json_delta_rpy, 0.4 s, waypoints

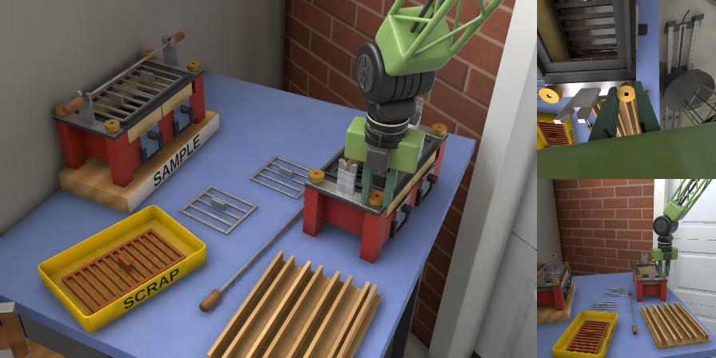R 773 -48 126, 0 0 -100, -69 -72 0, 24. Base. Camera 66 416 797, 74 -29 -60, -35 -93 1

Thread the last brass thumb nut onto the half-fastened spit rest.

{"arm": {"position": {"x": 0.0, "y": -0.3, "z": -1.0}, "rotation": {"roll": 0.0, "pitch": 0.0, "yaw": -38.3}, "grip": 0.00}}
